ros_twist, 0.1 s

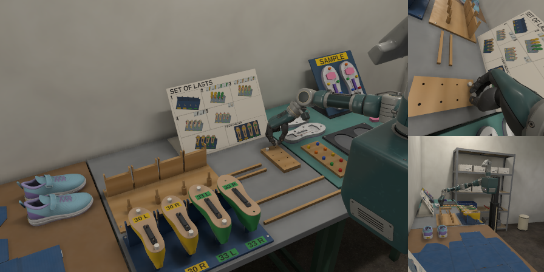R 653 -241 42, 0 0 -100, 64 77 0, 4, tips 15 36 125, 24 55 125, 6 56 125, -10 41 57, -22 41 52. Base. Camera -244 702 880, 71 -46 -53, -56 -83 -3

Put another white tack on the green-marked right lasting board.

twist: {linear: {x: -0.113, y: 0.143, z: 0.103}, angular: {x: 0.01, y: -0.01, z: 0.18}}
gripper: {position: 0.000}
thumb: {thumb_x: 0.000, thumb_y: 0.000, thumb_z: 0.000}
index: {index_x: 0.000, index_y: 0.000, index_z: 0.000}
middle: {middle_x: 0.000, middle_y: 0.000, middle_z: 0.000}
ring: {ring_x: 0.000, ring_y: 0.000, ring_z: 0.000}
little: {little_x: 0.000, little_y: 0.000, little_z: 0.000}
cmd_vel: {linear: {x: 0.000, y: 0.000}, angular: {z: 0.00}}
